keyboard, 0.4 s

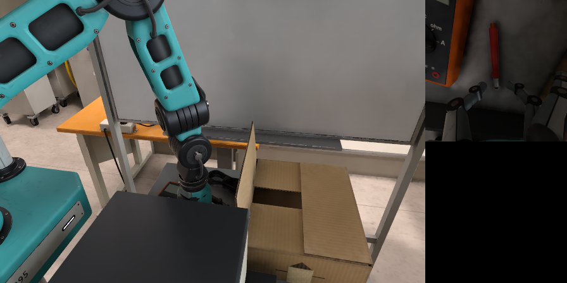R -58 534 475, 0 100 0, 100 0 4, 29, tips 0 -23 121, 19 86 108, 0 21 123, -19 86 108. Camera 1270, -2 53 85, 100 4 0

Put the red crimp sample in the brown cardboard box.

> f3 s1
